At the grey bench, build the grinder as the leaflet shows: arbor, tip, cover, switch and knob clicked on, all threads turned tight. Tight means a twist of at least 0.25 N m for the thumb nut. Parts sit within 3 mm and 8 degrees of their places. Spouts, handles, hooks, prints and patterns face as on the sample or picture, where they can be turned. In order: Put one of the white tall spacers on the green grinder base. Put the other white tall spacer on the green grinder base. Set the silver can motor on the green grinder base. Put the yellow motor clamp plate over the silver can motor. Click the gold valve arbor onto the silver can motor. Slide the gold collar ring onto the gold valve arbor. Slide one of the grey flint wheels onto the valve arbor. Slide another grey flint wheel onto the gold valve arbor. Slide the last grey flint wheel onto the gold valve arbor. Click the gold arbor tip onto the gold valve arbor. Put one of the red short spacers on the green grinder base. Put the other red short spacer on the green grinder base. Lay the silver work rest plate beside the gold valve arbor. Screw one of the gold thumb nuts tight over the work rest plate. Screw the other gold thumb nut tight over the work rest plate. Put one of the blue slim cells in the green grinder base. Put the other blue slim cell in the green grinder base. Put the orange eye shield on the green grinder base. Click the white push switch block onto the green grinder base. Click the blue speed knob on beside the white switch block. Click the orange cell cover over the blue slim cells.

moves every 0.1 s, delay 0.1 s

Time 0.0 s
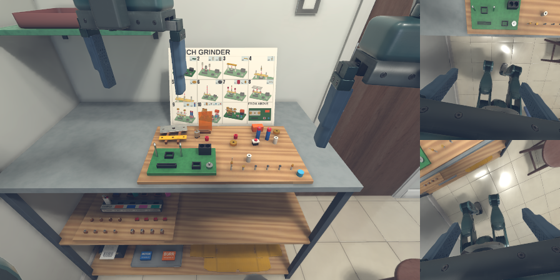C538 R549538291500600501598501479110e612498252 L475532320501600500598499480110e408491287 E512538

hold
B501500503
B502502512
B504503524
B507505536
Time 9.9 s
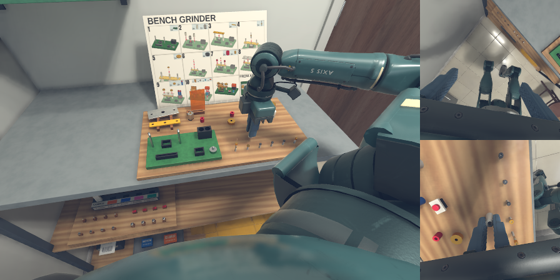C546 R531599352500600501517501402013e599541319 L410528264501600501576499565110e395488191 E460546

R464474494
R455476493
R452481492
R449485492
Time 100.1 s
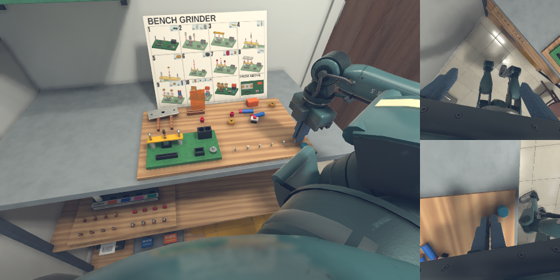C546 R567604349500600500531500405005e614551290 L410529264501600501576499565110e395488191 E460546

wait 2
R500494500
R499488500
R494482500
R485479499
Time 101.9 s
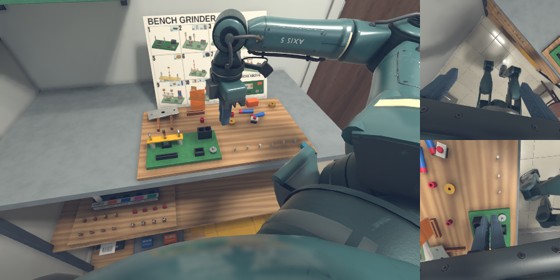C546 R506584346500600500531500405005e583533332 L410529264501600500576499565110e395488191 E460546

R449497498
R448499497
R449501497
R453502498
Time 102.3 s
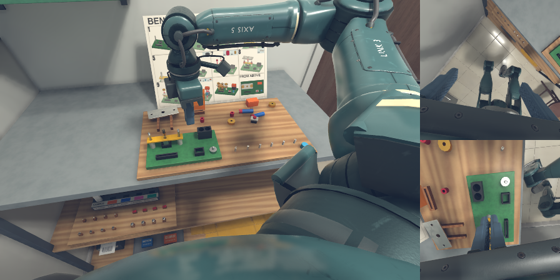C546 R484583344500600500531500405005e562525341 L410529264501600500576499565110e395488191 E460546

R464505499
R477507499
R489506500
R497504500
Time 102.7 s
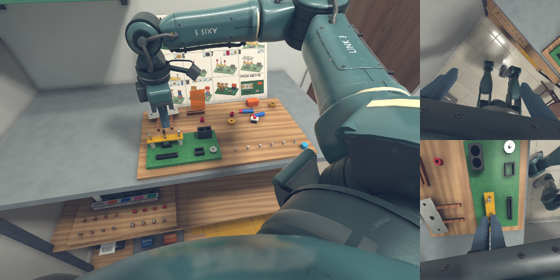C546 R470585344500600501531501405005e546524344 L410529264501600500576499565110e395488191 E460546

R500503500
R500502500
hold
hold
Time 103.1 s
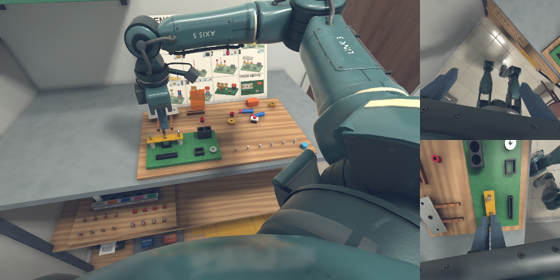C546 R469586344500600501531501405005e545525344 L410529264501600501576499565110e395488191 E460546

R501500500
hold
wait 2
R500501500500496500500
R500502500500492500500
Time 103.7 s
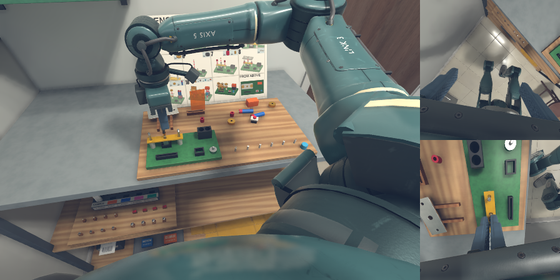C546 R469586344500600501531501405005e545525344 L410529264501600501576499565110e395488191 E460546

R500503500500493500500
R500504500
hold
hold
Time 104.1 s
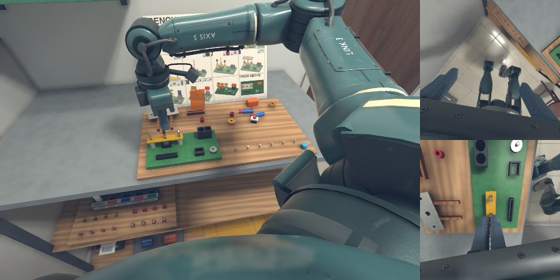C546 R469587344500600501539501408005e545526344 L410529264501600501576499565110e395488191 E460546

R500505500
R500508500
R500510500
R501511500
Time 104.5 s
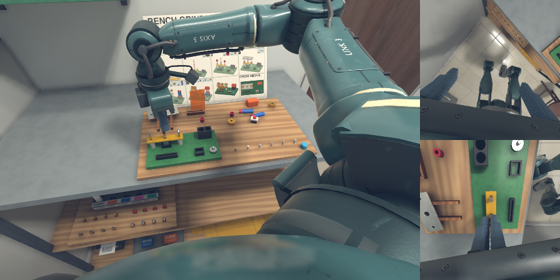C546 R469588344499600501539501408005e545526344 L410529264501600501576499565110e395488192 E460546

R501511500
R501514500
hold
hold
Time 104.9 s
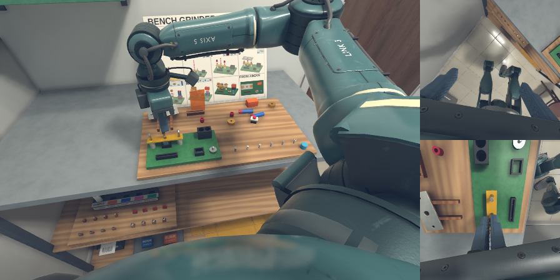C546 R469589345498600501539502408005e545527345 L410529264501600501576499565110e395488192 E460546

hold
hold
hold
hold
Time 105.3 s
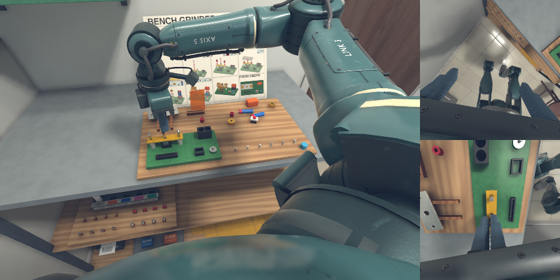C546 R469589345498600502539502408005e545527345 L410529264501600501576499565110e395488192 E460546

hold
hold
hold
hold
R502511499
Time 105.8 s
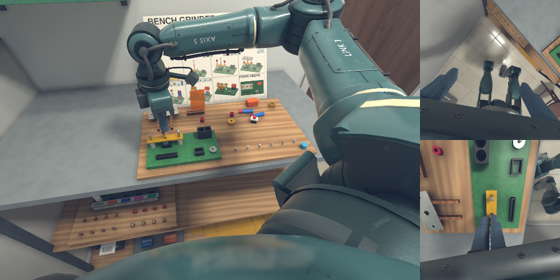C546 R469589345498600501539502408005e545527345 L410529264501600501576499565110e395488192 E460546

R502507499
R502504500
R502501500
R501499500
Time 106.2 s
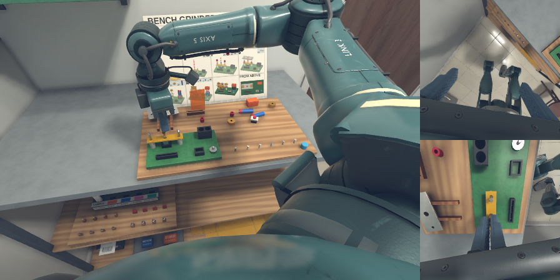C546 R469588344499600501539501408005e545526344 L410529264501600501576499565110e395488191 E460546

R500497500
hold
hold
hold
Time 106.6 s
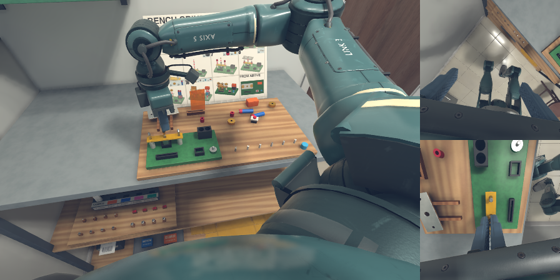C546 R469588344500600501539501408005e545526344 L410529264501600501576499565110e395488191 E460546

R500502500
R500504500500500500510
hold
hold
hold
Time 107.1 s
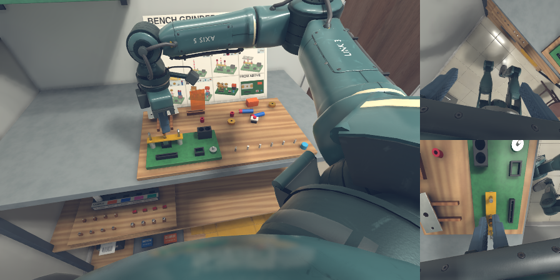C546 R469589344500600501539501408015e545527344 L410529264501600501576499565110e395488191 E460546

hold
hold
R500493500e500494499
R501487501500501500500e501490498
R503487504500505500500e504495499
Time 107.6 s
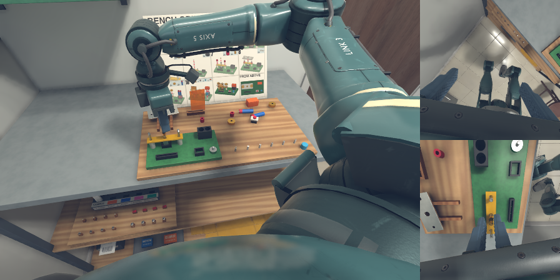C546 R469586344500600501538501408015e545526344 L410529264501600500576499565110e395488191 E460546

R507492509500509500512e507498499
R512497515500514500500
R515500519500517500500
R516502521500518500500
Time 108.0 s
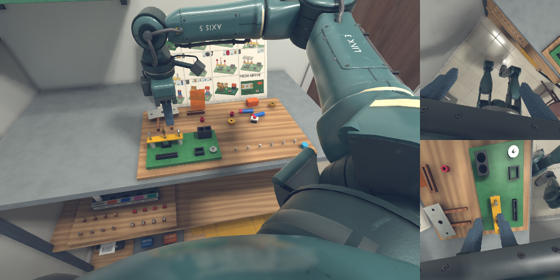C546 R473583349500600501523501403027e548524344 L410529264501600500576499565110e395488191 E460546

R516505521500518500500
R516506520500518500500
R516507520500518500500
R516508520500518500500
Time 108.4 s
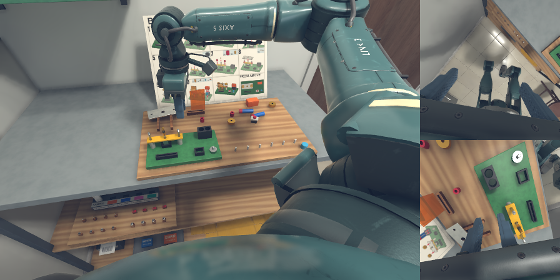C546 R480585358500600501496501400027e554526343 L410529264501600501576499565110e395488191 E460546

R516509520500518500500
R515510519500518500500
R514512519500518500500
R514514518500518499500
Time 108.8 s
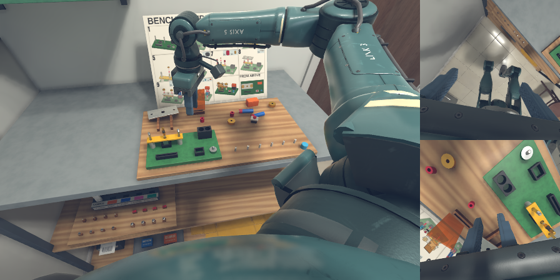C546 R487589366500600500469500405027e558528342 L410529264501600501576499565110e395488191 E460546

R513516517500518499500
R511518514500518500500e502503500
R508519510501516500500
R505516506501513500500
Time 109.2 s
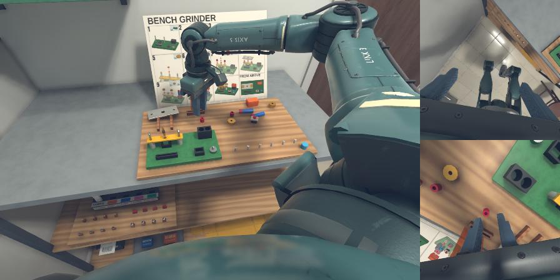C546 R492597373500600500445500417027e560530342 L410529264501600501576499565110e395488191 E460546

R502512503500509500500
R501508501
R500505500500501500500
hold
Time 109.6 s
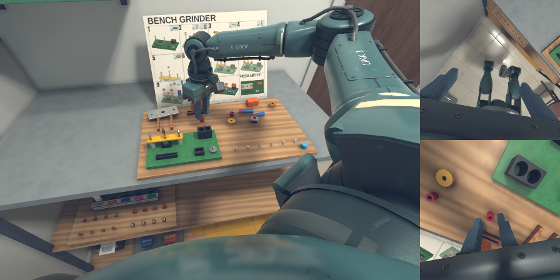C546 R493602374500600500436501423027e560532342 L410529264501600501576499565110e395488191 E460546

hold
hold
R500504500
R500507500
R500509500
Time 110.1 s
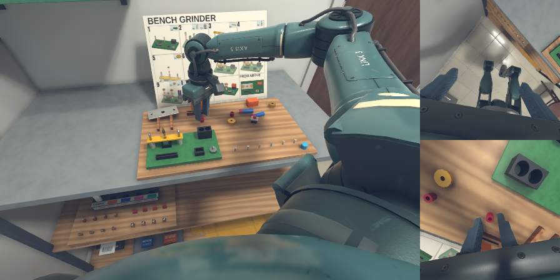C546 R493603374500600501436501423027e560532343 L410529264501600501576499565110e395488191 E460546

R500509500
R500507500
R500503500
hold
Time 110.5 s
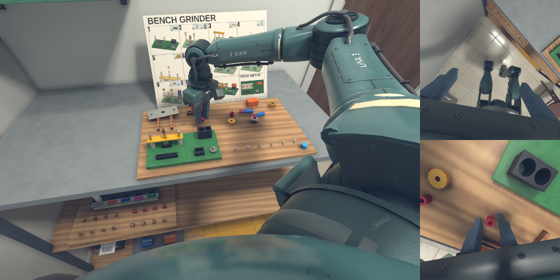C546 R493606374500600501436501423027e560533343 L410529264501600501576499565110e395488191 E460546

R500501500500500500483
hold
R500500500
hold
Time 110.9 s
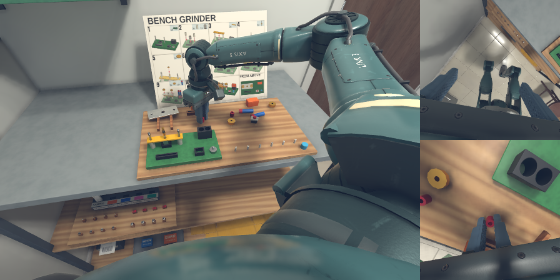C546 R494606374500600501436501423014e560534343 L410529264501600501576499565110e395488191 E460546

hold
hold
R500496500500500500496
R500491500
R499486499500497500500
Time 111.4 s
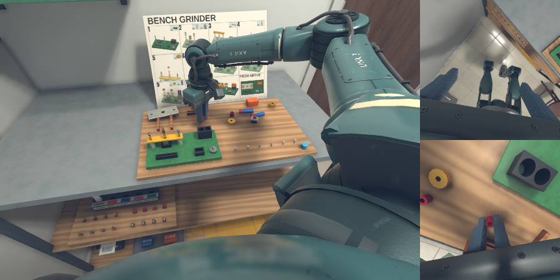C546 R493605374500600501436501423013e560533343 L410529264501600500576499565110e395488191 E460546

R497482497500493500500
R492476493500489500500
R486473487500485500500
R481474482500483500500
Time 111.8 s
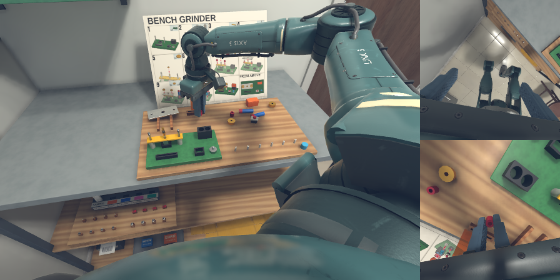C546 R491596372500600501446501416013e560531342 L410529264501600500576499565110e395488191 E460546

R477477478500483500500
R474481476500483500500e482488502
R473484475500483500500
R472487474500483500500
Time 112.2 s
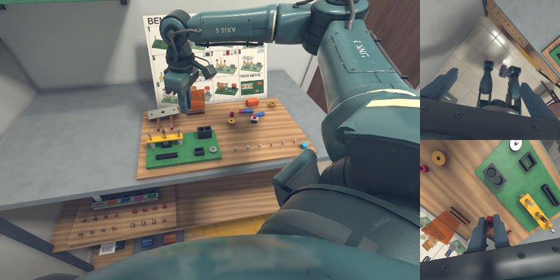C546 R481587362500600501469501405013e555527343 L410529264501600500576499565110e395488191 E460546

R472491474500483500500
R471494474500483500500
R471496473499483500500
R473500474499483500500
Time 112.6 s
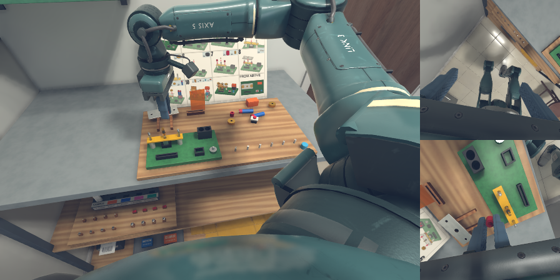C546 R468583351500600501495501400013e544524344 L410529264501600500576499565110e395488191 E460546

R476504476500485500500
R482508483500488500500
R489510491500492500500e489500499
R495508496
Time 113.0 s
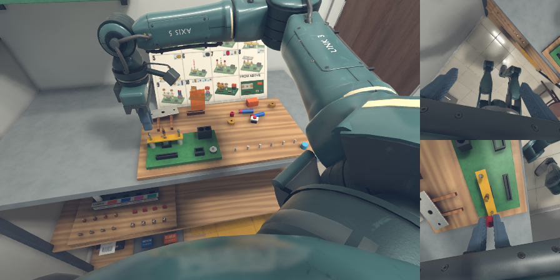C546 R459585342501600501515501401013e534524344 L410529264501600500576499565110e395488191 E460546

R499505499500499500500
R500503500
R501503501
hold
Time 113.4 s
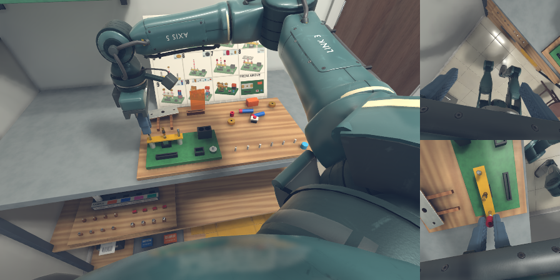C546 R458587341500600501517501402013e533524343 L410528264501600501576499565110e395488191 E460546

R500500500
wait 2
R500501499
R500503499
R500508499
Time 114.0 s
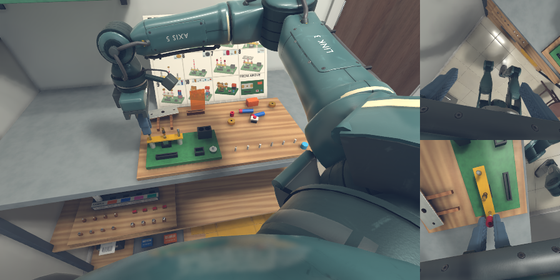C546 R458588341500600501517501401013e533524344 L410528264501600501576499565110e395488191 E460546

R500512500
R500509500
hold
hold
hold
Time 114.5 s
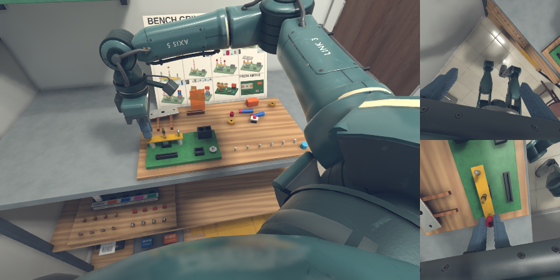C546 R458591341500600501517501401013e532526344 L410529264501600501576499565110e395488192 E460546

R501503501
R501503502
hold
hold
hold
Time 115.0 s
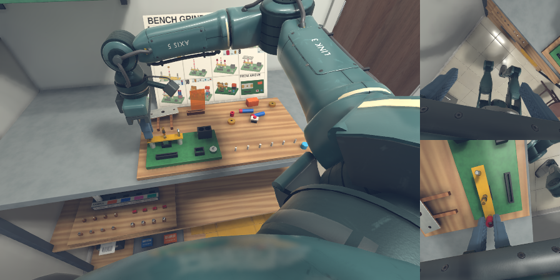C546 R458591341501600501517501402013e533526344 L410529264501600500576499565110e395488191 E460546

R500506500
R500512499
R500511499
R499505499500500501510
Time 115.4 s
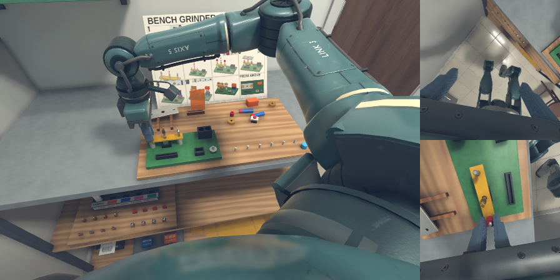C546 R458595341501600501517501401013e532527344 L410528264501600501576499565110e395488191 E460546

hold
hold
hold
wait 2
R500495501
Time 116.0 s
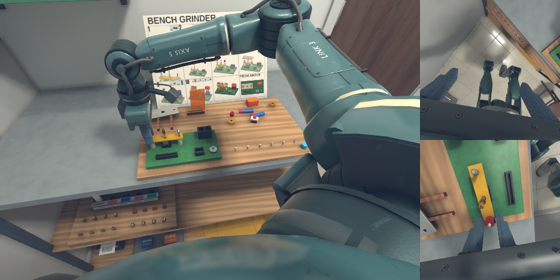C546 R458595341500600501517501401023e533528344 L410528264501600501576499565110e395488191 E460546

R500489501
R500483500
R502479501
R510478506
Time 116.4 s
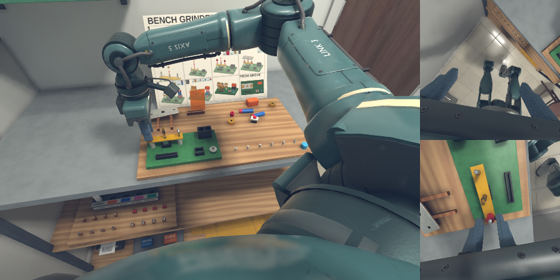C546 R458591341500600501517501401023e533526344 L410529264501600500576499565110e395488191 E460546

R520480513500502499503
R532486521500503500500
R540493526500503500500
R543500529500503500500e540502497
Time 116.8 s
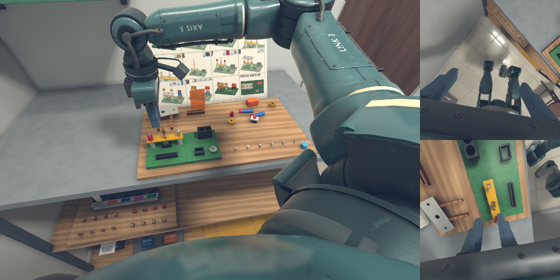C546 R466583347500600501515501401026e542524344 L410529264501600501576499565110e395488191 E460546

R544503529500503500500
R543505529500503500500
R544508529500504499500
R543511528500504499500
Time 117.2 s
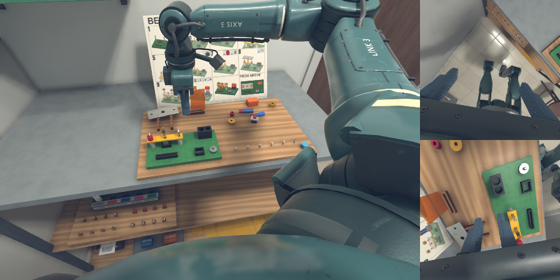C546 R485583359499600501510501401026e559526342 L410529264501600501576499565110e395488191 E460546

R542512528500503500500
R542514528500503500500
R541517528500503500500
R538521526500503500500e516506493
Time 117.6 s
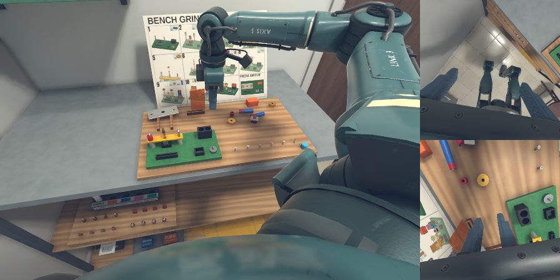C546 R504589372500600501505501400026e572531338 L410529264501600501576499565110e395488191 E460546

R533523522500503500500
R523521515500503500500
R513519508
R505513504
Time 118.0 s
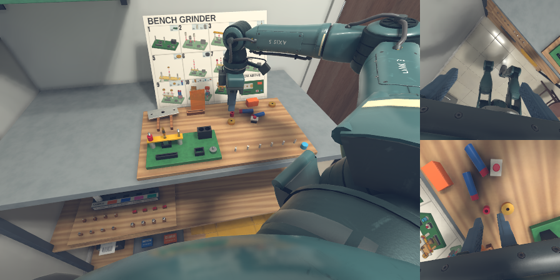C546 R518598381500600500501500400026e578534335 L410529264501600501576499565110e395488191 E460546

R501506501
R500502500
hold
hold
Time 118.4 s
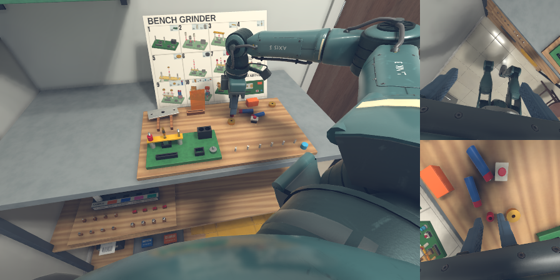C546 R520602382500600500500500400026e578535335 L410529264501600501576499565110e395488191 E460546

hold
R499503500
R499507500
R500510500
R500509500
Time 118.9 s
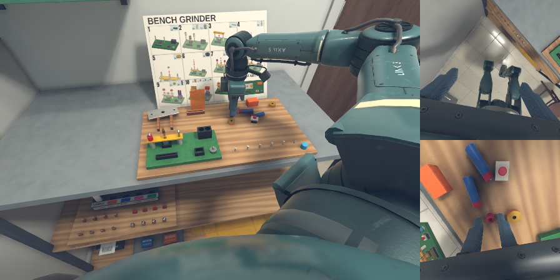C546 R520604382500600500500500400026e578535336 L410529264501600501576499565110e395488191 E460546

R500506499
R500504500
hold
hold
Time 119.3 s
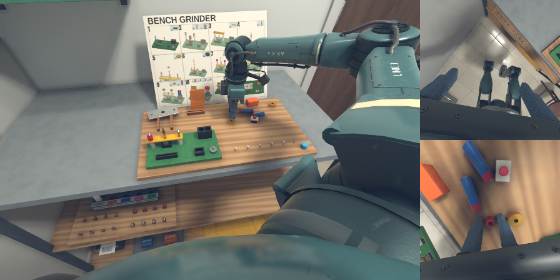C546 R520606382500600500500500400026e578536336 L410529264501600501576499565110e395488191 E460546

R500500499500500500483
hold
R500499500
hold
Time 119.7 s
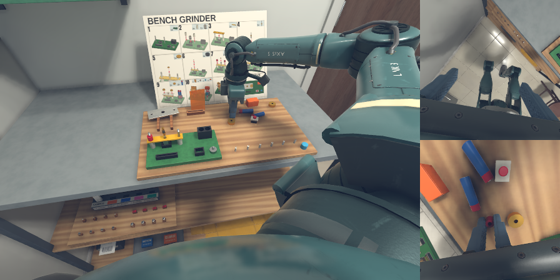C546 R520606382500600500500500400014e578536336 L410529264501600501576499565110e395488191 E460546

hold
hold
R500497500
R500493500
R498486498
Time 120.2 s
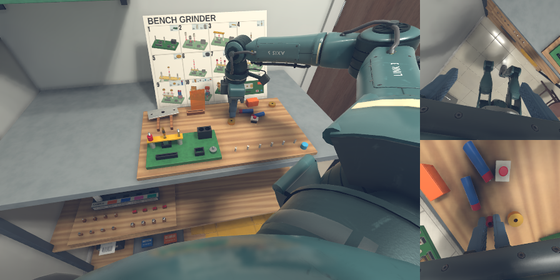C546 R520605382500600500500500400013e578536336 L410529264501600500576499565110e395488191 E460546

R495481495500499500500
R486475488500497500500
R477472480500496500500
R470474473500496499500
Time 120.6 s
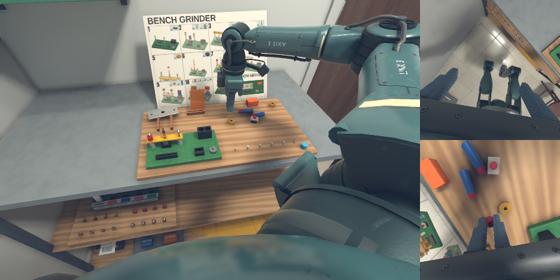C546 R515596378500600500503500400013e578534335 L410529264501600500576499565110e395488191 E460546

R466478470500496499500e486488506
R464483468500496500500e483488507
R462486467500496500500e479489508
R462490466499496500500e474491509
